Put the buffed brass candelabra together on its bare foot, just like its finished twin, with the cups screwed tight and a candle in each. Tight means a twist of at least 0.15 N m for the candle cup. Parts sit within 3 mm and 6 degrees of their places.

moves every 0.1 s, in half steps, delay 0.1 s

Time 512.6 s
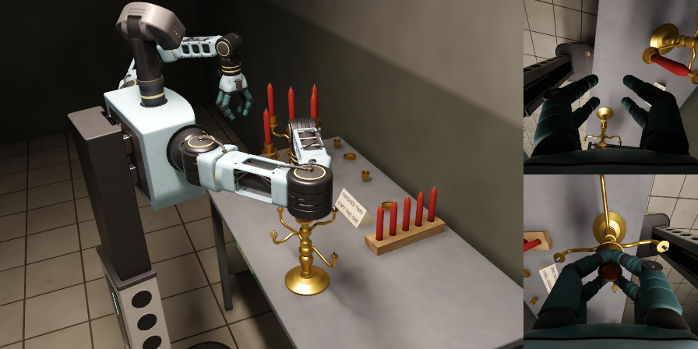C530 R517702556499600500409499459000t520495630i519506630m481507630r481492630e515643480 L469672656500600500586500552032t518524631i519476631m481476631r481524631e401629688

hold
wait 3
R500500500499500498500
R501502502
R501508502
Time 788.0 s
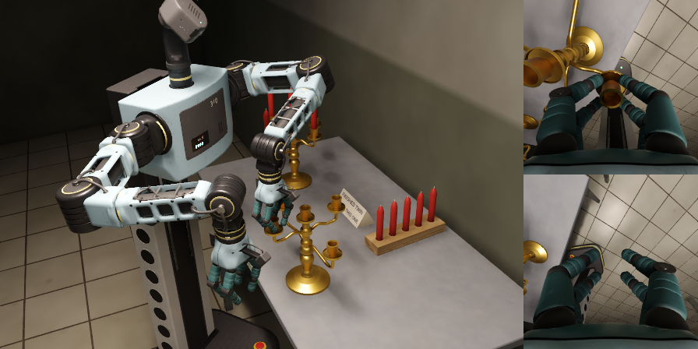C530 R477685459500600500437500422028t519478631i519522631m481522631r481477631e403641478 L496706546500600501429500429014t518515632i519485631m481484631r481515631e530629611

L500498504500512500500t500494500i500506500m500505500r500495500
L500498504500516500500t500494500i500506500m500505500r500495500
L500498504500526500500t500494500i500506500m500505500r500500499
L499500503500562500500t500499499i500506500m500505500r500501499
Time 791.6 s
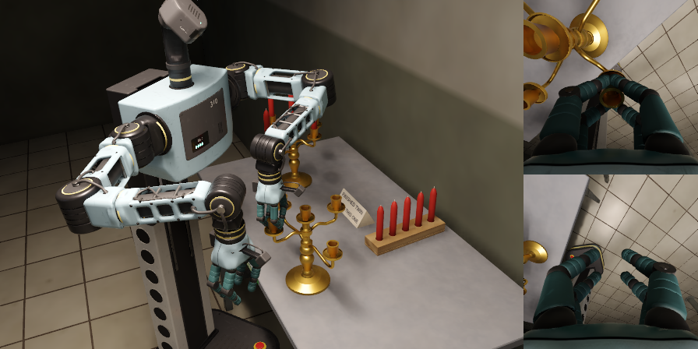C530 R477685459500600500437500422028t519478631i519522631m481522631r481477631e403641478 L495706546500600500460500408000t520505630i519493631m481497628r481505629e533639612

hold
hold
L501496502500494500500
L501496502500488500500t499495497i500512494m500505497r500492496
L501496502500472500500t499506500i500499498m500494501r500504500
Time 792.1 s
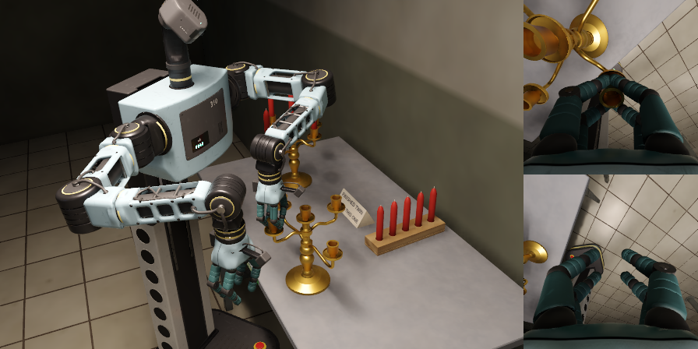C530 R477685459500600500437500422028t519478631i519522631m481522631r481477631e403641478 L495706546500600501460501408000t520505630i519493631m481497628r481505629e532639612

L501496502500450500500t499513501i500490500m500486503r500513502
L501496502497416499500t499513502i500488501m500485503r500514502
L501496502499384498500t499511501i500488501m500486502r500514502
L501498502499362498500t499505501i500495501m500494501e500498500
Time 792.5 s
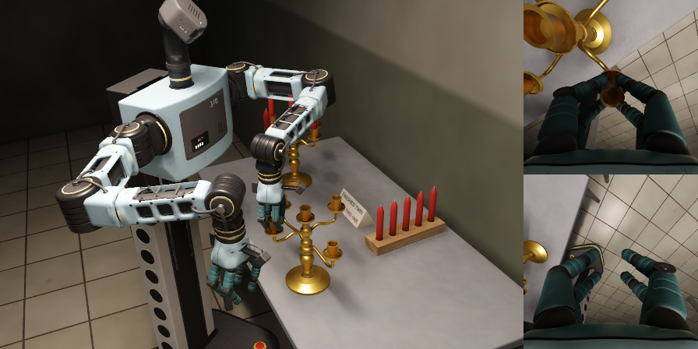C530 R477685459500600500437500422028t519478631i519522631m481522631r481477631e403641478 L495706546500600500487500401017t519517631i519484631m481484631r481516631e533639612

L499498503500352500500t499500500i500499500r500502500
L499498503500348500500m500501500r500499500e500494500
L497500504500346500500r500498500
L499500503500344500500e500492500
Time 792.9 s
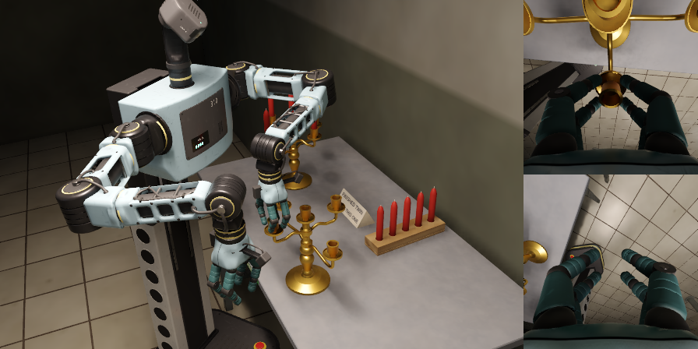C530 R477685459500600500437500422028t519478631i519522631m481522631r481477631e403640478 L496706546500600500559500420022t518519631i519481631m481481631r481520631e533639612

Re506504499 L499500503500344500500
L499498503500346500500e496488497
L499498503500346500500
L499498503499346498500
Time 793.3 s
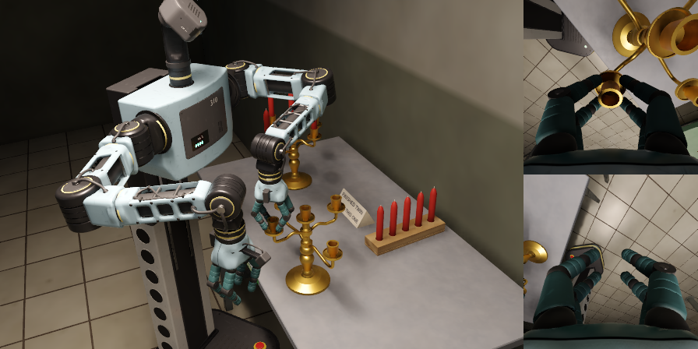C530 R477686459500600500437500422028t519478631i519522631m481522631r481477631e403641478 L496706546500600500599500489021t518519631i519481631m481481631r481519631e532638612

L499498503500346500500
L499498503500346500500e499494498
L500498504500346500500
L500500504500346500500
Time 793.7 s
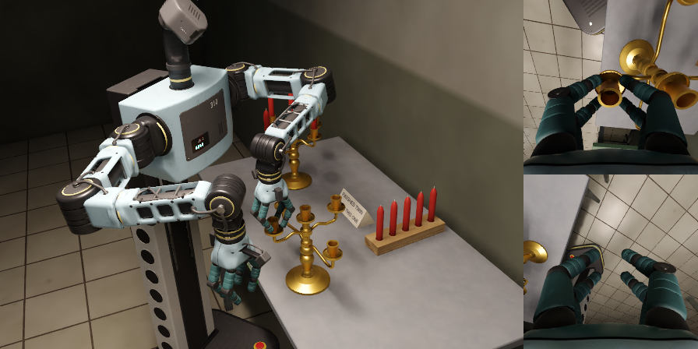C530 R477685459500600500437500422028t519478631i519522631m481522631r481477631e403641478 L495706546500600500577500564021t518519631i519481631m481481631r481519631e532637612

L499500503499346498500e498494496
L499500503499344498500
L499498503499344498500e495486496
L499498503500346500500
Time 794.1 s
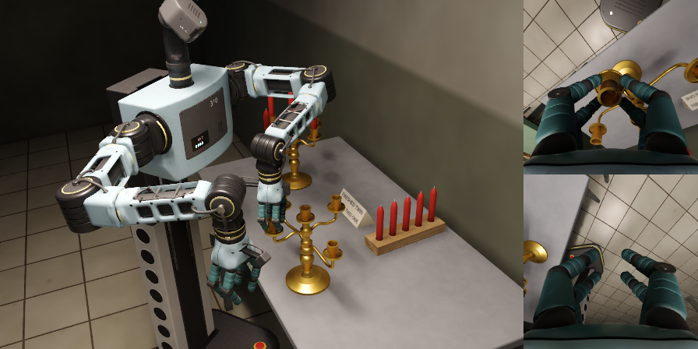C530 R477685459500600500437500422028t519478631i519522631m481522631r481477631e403641478 L496706546500600500506500600021t518519631i519481631m481481631r481519631e532636611

L499498503500346500500
L499498503498346501500e496488497
L499500503499346498500
L499500503499346498500
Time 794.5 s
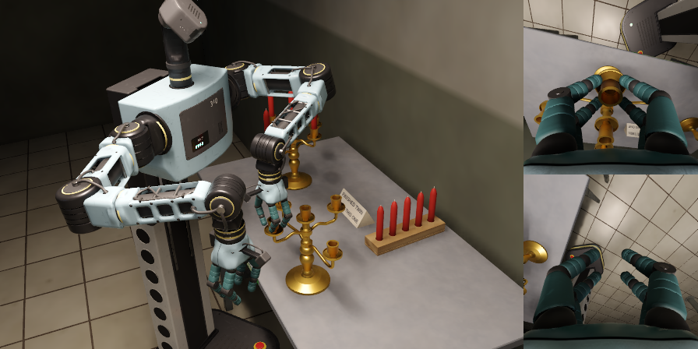C530 R477685459500600500437500422028t519478631i519522631m481522631r481477631e403641478 L496706546500600501431500572021t518519631i519481631m481481631r481519631e531634611

L498500505500346500500
L499498503500346500500e497488499
L500498504499344498500
L499498503499344498500
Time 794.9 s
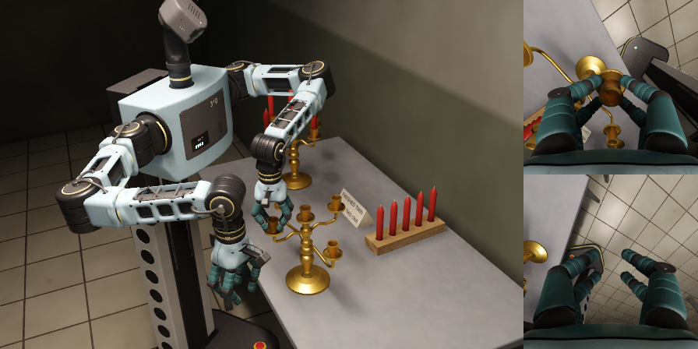C530 R477685459500600500437500422028t519478631i519522631m481522631r481477631e403641478 L496706546500600501400500500021t518519631i519481631m481481631r481519631e531632611

L499498503499352498500
L499500503500392500500e496488497
L499500503500436500500
hold
